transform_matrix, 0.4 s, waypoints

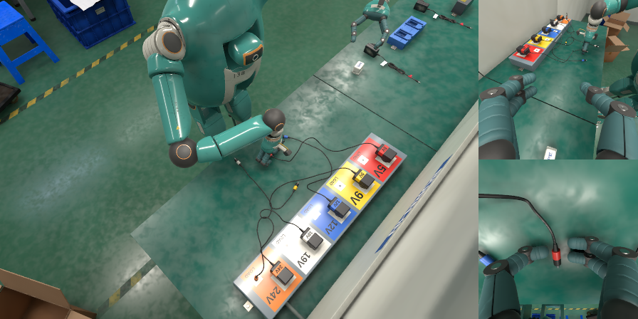R 384 -127 799, 1 0 -100, 2 -100 0, 25, tips 0 -22 129, 12 20 130, -12 20 130. L 400 360 1044, 30 -81 -50, -94 -35 0, 68, tips 0 43 145, 12 -42 146, -12 -42 146. Base. Camera 745 -630 1841, -37 34 -86, 72 69 -3
right matrix: 1.000 0.025 0.008 0.384 0.025 -1.000 0.004 -0.127 0.009 -0.004 -1.000 0.799; gripper: 0.025; thumb: 0.000 -0.022 0.129; index: 0.012 0.020 0.130; middle: -0.012 0.020 0.130
left matrix: 0.172 -0.938 0.302 0.400 -0.467 -0.348 -0.813 0.360 0.867 -0.001 -0.497 1.044; gripper: 0.068; thumb: 0.000 0.043 0.145; index: 0.012 -0.042 0.146; middle: -0.012 -0.042 0.146
base: 0.000 0.000 0.000

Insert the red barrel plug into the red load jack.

right matrix: 1.000 0.026 0.007 0.384 0.026 -1.000 0.005 -0.126 0.007 -0.005 -1.000 0.797; gripper: 0.018; thumb: 0.000 -0.018 0.130; index: 0.012 0.016 0.131; middle: -0.012 0.017 0.131
left matrix: 0.173 -0.938 0.302 0.401 -0.467 -0.348 -0.813 0.360 0.867 0.000 -0.498 1.044; thumb: 0.000 0.042 0.145
